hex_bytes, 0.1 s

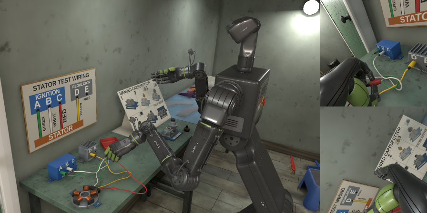R 0 323 1360, -95 7 -30, -26 36 90, 96, tips 15 -12 123, 21 106 124, 4 106 125, -13 107 122, -28 104 102. L -183 665 1058, -37 92 12, 77 23 60, 2, tips 18 -34 106, 19 -57 108, 6 -45 65, -10 -42 58, -22 -41 53. Base. Camera 1511, 2 35 94, 100 -6 0

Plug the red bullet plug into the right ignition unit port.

80080080080080080000080080080080080080080080080080080080080080080081572E8698777CA740FFF800800800800800800800800800800800800800800800800800800
